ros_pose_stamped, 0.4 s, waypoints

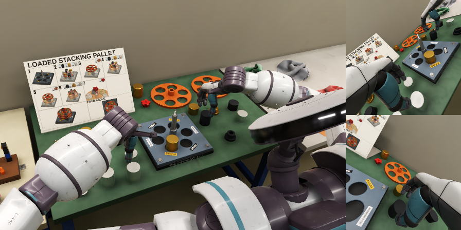R 745 -126 91, 1 0 -100, 100 0 1, 62, tips 21 17 153, 34 99 155, 9 100 154. L 567 282 121, 0 0 -100, -95 32 0, 54, tips 22 -21 153, 34 -96 155, 9 -95 155. Base. Camera -185 485 921, 70 -34 -63, -37 -92 8
right_pose: {position: {x: 0.7450, y: -0.1263, z: 0.0905}, orientation: {x: 0.707, y: 0.707, z: 0.003, w: 0.003}}
right_gripper: {position: 0.0620}
right_thumb: {thumb_x: 0.0215, thumb_y: 0.0172, thumb_z: 0.1531}
right_index: {index_x: 0.0338, index_y: 0.0995, index_z: 0.1546}
right_middle: {middle_x: 0.0086, middle_y: 0.0996, middle_z: 0.1545}
left_pose: {position: {x: 0.5673, y: 0.2824, z: 0.1208}, orientation: {x: -0.583, y: 0.812, z: 0.001, w: 0.003}}
left_gripper: {position: 0.0544}
left_thumb: {thumb_x: 0.0215, thumb_y: -0.0206, thumb_z: 0.1531}
left_index: {index_x: 0.0338, index_y: -0.0955, index_z: 0.1546}
left_middle: {middle_x: 0.0090, middle_y: -0.0953, middle_z: 0.1545}
base: {forward: 0.0000, left: 0.0000, turn_left: 0.000}

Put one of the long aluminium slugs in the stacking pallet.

right_pose: {position: {x: 0.7453, y: -0.1264, z: 0.0900}, orientation: {x: 0.707, y: 0.707, z: 0.003, w: 0.003}}
right_gripper: {position: 0.0623}
right_thumb: {thumb_x: 0.0215, thumb_y: 0.0171, thumb_z: 0.1531}
right_index: {index_x: 0.0337, index_y: 0.0996, index_z: 0.1542}
right_middle: {middle_x: 0.0086, middle_y: 0.0995, middle_z: 0.1546}
left_pose: {position: {x: 0.5460, y: 0.3676, z: 0.0971}, orientation: {x: -0.461, y: 0.887, z: 0.000, w: 0.001}}
left_gripper: {position: 0.0546}
left_thumb: {thumb_x: 0.0217, thumb_y: -0.0207, thumb_z: 0.1531}
left_index: {index_x: 0.0338, index_y: -0.0962, index_z: 0.1546}
left_middle: {middle_x: 0.0090, middle_y: -0.0957, middle_z: 0.1545}
base: {forward: 0.0000, left: 0.0001, turn_left: 0.000}
